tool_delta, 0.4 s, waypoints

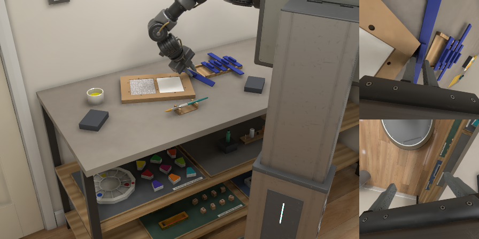R 497 715 1315, 0 100 0, -88 0 48, 110. L 54 823 1646, 47 78 41, 59 -62 52, 18. Base. Camera 1661, 0 55 84, 100 0 0

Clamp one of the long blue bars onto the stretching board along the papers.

R500500500 L499500518500500500500 B500500500
